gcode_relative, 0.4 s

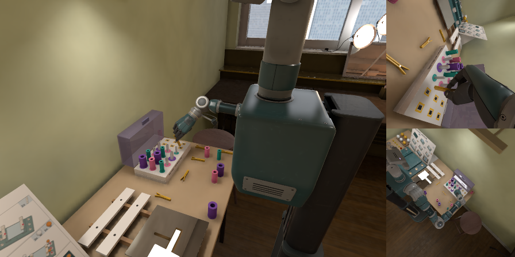R 462 -368 110, 55 -1 -84, 7 100 4, 0, tips 16 37 124, 16 56 126, 6 45 65, -10 42 57, -22 41 52. Base. Camera 66 455 687, 31 -81 -49, -94 -35 -1

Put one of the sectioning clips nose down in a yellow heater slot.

G91 G1 X67.2 Y-45.7 Z-4.9 A-2.5 B-15.1 C2.3 S0.0
M100 (thumb) 0.0 -2.8 1.7
M100 (index) -0.6 3.8 1.0
